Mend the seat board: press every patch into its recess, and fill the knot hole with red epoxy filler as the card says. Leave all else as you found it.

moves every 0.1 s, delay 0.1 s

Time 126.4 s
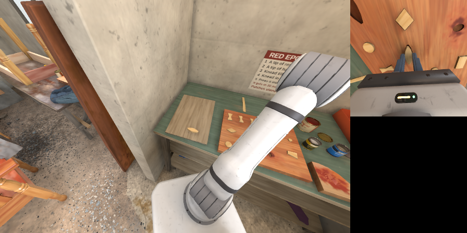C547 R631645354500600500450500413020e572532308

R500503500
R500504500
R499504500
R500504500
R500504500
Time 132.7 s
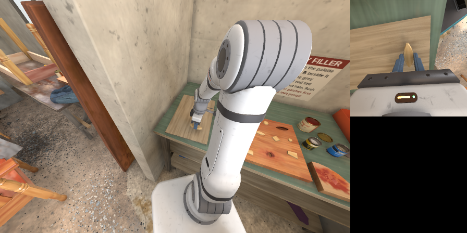C547 R534640363500600500460500408026e529517296

R565500502
R566501501500498499500
R566501501500497499500
R566501501500497499500
R566501501500497499500
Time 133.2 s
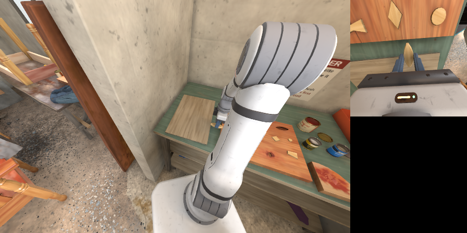C547 R567639363499600500465500407026e540518299

R566501501500497499500
R566501501500497499500
R565501501500497499500
R566500501500497499500
R566501501500497499500
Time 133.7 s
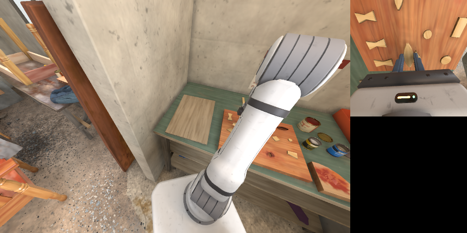C547 R602639363499600500469500405026e555524306

R566501501
R566501502500498499500
R566501502500497499500
R566501502500497499500
R565501501500497499500
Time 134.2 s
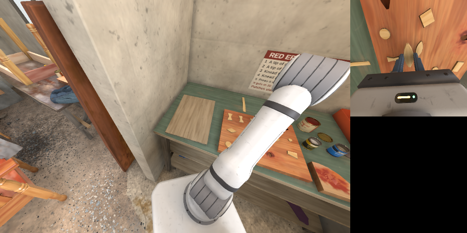C547 R636639363499600500474500403026e575534311

R563502501500497499500
R557505501
R546508501500499500500
R531510501
R518509501501499499500
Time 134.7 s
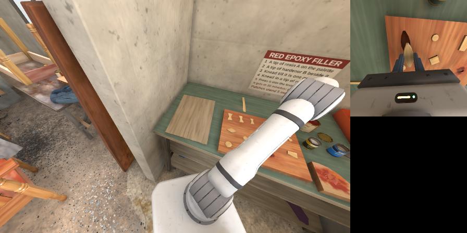C547 R667640363499600500478499402026e594552315

R507505501
hold
hold
R500500500
R500501500
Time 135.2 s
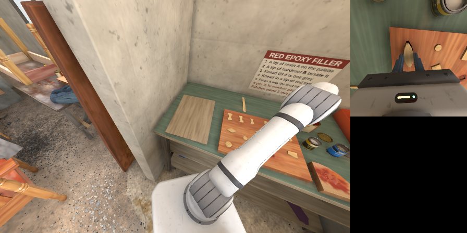C547 R672643363500600500479500402026e597556316

R500503500
R500505500
R500505500499501500500
R500505500
R500504500500500500500
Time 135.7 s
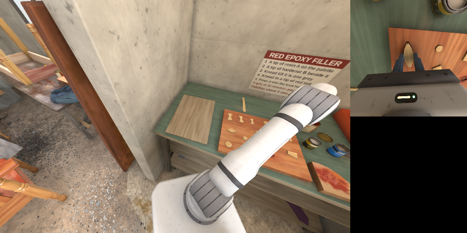C547 R672645363500600500478500402026e597557316

R500503500
R500503500
R500504500
R500504500
R500504500
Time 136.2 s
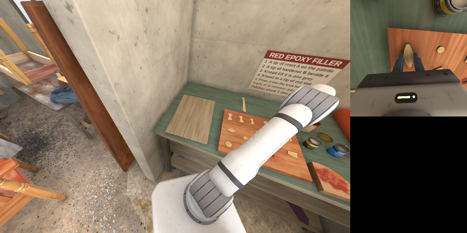C547 R672647363500600500478500402026e598558317

R500505500
R500505500
R500505500
R500504500
R500506500
R500507500
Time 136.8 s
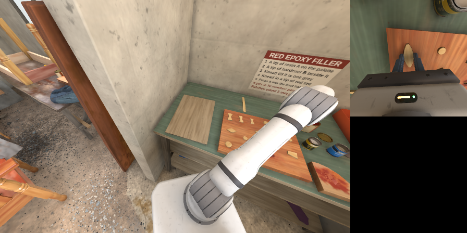C547 R672649363500600500478500402026e598558317

R500500500
hold
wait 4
R500500500500500500510
R500500500500500500507
hold
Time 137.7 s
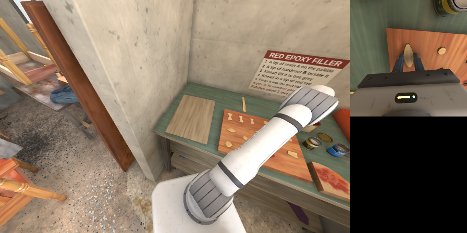C547 R672648363500600500478500402026e598558317

hold
R499497500
R499490500
R500479500
R501467500
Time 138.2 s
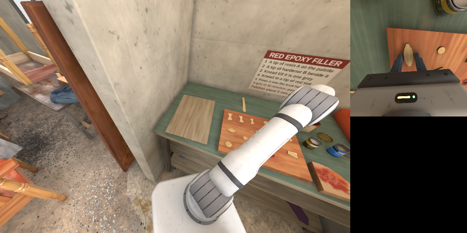C547 R672647363500600500478500402033e597557317

R501459500500500500503
R500457500
R500461501
R500472500
R500483500
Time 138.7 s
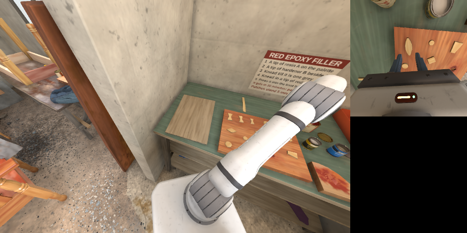C547 R672627363500600500478500402036e594552315

R500492500
hold
hold
hold
B500500505
B499500515
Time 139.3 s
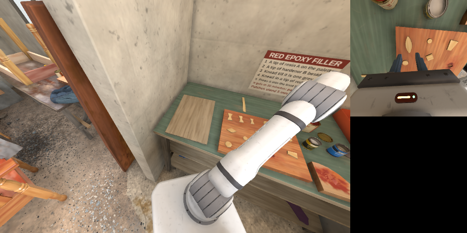C547 R672623363500600500478500402036e594552314

B498500531
R499500501 B497500548
B496500564
R499500501 B495500577
R499500501 B494500589
